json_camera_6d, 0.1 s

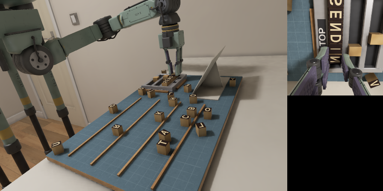R 125 -103 773, 16 91 39, -84 -8 54, 21. Base. Camera 295, -16 -91 -39
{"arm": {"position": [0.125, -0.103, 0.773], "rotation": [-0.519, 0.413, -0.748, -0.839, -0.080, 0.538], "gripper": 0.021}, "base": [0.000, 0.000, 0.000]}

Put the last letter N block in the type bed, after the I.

{"arm": {"position": [0.125, -0.103, 0.773], "rotation": [-0.519, 0.413, -0.748, -0.839, -0.079, 0.539], "gripper": 0.031}, "base": [0.000, 0.000, 0.000]}
